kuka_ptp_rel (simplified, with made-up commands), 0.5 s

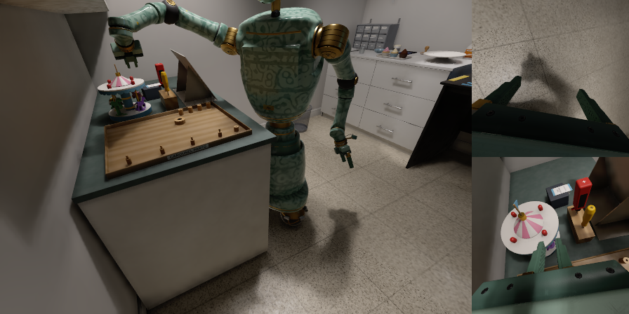R joints 143 42 -144 74 -145 144 75, 500 -522 1069, -38 -61 -69, -85 52 1, 21. L joints -43 10 -5 62 -69 -31 36, -123 392 443, 7 46 -89, 84 45 30, 110. Torso joints 237. Base. Camera 1104 468 1233, -67 -49 -55, -56 83 -6

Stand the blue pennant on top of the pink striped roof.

END
